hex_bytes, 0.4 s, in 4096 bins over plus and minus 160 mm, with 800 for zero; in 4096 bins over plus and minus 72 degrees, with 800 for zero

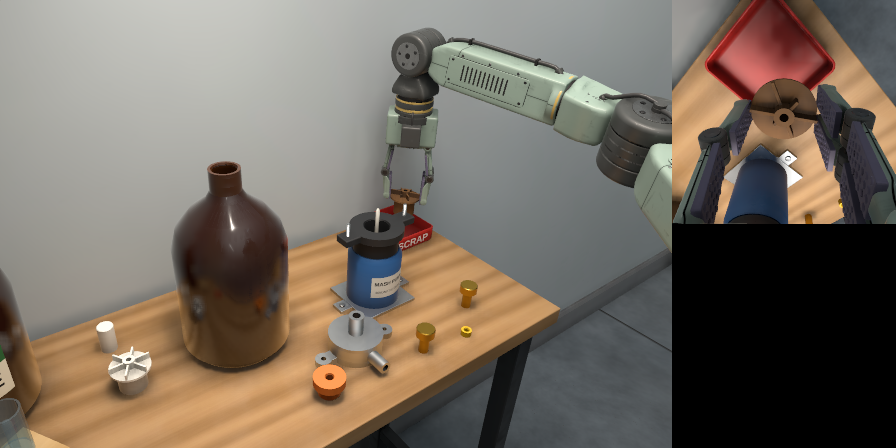R 138 471 930, 0 100 0, 99 0 -16, 52. Base. Camera 584, 1 51 86, 100 -3 0

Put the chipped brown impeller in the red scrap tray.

87D7EE8F47F6802876A4A800800800
